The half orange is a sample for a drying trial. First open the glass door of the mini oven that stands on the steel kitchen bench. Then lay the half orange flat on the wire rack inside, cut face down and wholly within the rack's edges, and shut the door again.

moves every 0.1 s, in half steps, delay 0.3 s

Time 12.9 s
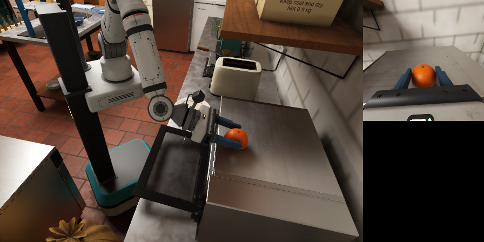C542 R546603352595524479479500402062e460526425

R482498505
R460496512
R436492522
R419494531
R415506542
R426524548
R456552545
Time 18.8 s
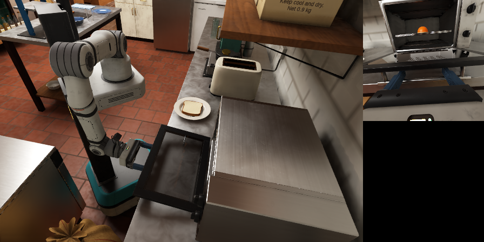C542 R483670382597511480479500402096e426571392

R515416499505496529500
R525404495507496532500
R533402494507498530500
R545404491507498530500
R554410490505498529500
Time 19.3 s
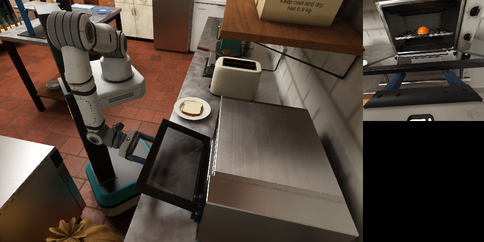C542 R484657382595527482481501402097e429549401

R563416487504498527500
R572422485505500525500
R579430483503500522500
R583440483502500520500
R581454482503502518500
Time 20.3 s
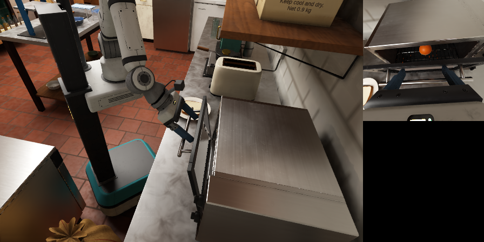C542 R518618375572568488481503402097e449511441

R520494496499500502500
R515496499499500502500
hold
hold
R500500500
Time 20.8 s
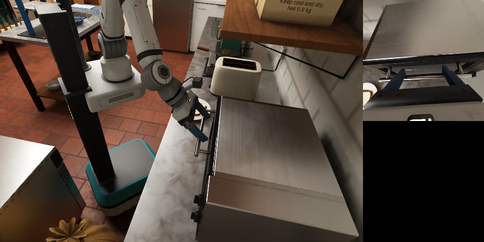C542 R527615373569572488480502402096e453512442

hold
R500498500
R489488503
R475476505502500501504
R460458506
R449444509500500500514
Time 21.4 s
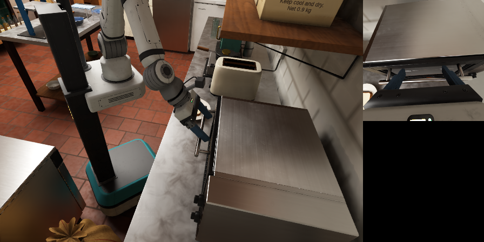C542 R527615373568572487481501402096e454512442

R442438511
R444442511
R458456507
R473472504
R489488503
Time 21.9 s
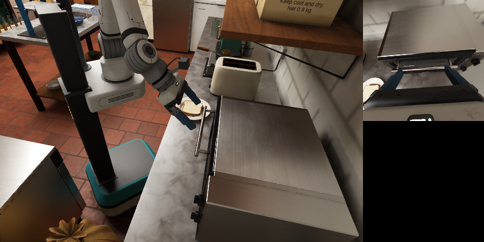C542 R515601375568572487480502402110e445506450

hold
hold
hold
R500498500
hold
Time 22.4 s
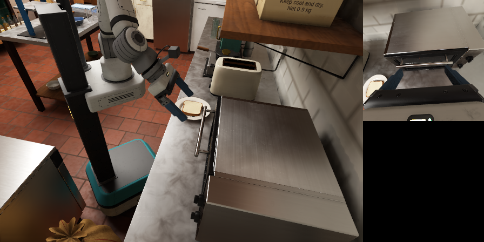C542 R510596376568572488480502402110e441503455

hold
hold
hold
hold
hold
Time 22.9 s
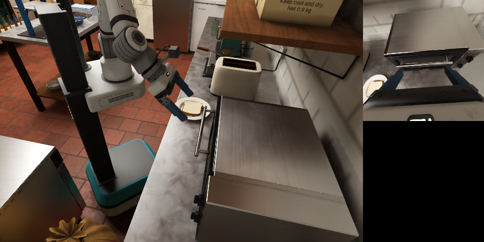C542 R510596376568572488480502402110e441503455

done
